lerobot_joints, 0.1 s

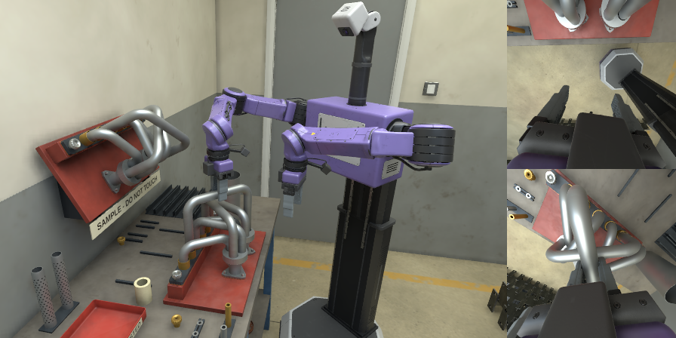R joints 105 28 76 84 -45 -101 86, 554 -106 1062, 0 0 -100, -3 -100 0, 27. L joints 109 35 75 117 -49 -96 48, 404 71 1051, 0 0 -100, -87 -50 0, 81. Torso joints 822. Base. Camera 1061 717 1523, -57 -74 -36, -79 61 2
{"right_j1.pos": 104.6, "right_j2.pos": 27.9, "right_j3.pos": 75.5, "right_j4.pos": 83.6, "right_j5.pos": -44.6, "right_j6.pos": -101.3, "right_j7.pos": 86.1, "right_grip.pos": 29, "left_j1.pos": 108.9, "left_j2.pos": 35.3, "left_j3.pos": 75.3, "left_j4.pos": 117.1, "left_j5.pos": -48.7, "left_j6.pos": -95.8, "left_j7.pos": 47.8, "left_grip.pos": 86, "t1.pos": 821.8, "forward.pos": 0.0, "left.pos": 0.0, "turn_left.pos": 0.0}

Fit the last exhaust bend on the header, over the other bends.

{"right_j1.pos": 104.0, "right_j2.pos": 28.0, "right_j3.pos": 75.2, "right_j4.pos": 83.8, "right_j5.pos": -45.5, "right_j6.pos": -100.3, "right_j7.pos": 85.8, "right_grip.pos": 18, "left_j1.pos": 108.9, "left_j2.pos": 35.3, "left_j3.pos": 75.3, "left_j4.pos": 117.2, "left_j5.pos": -48.7, "left_j6.pos": -95.8, "left_j7.pos": 47.9, "left_grip.pos": 86, "t1.pos": 821.9, "forward.pos": 0.0, "left.pos": 0.0, "turn_left.pos": 0.0}
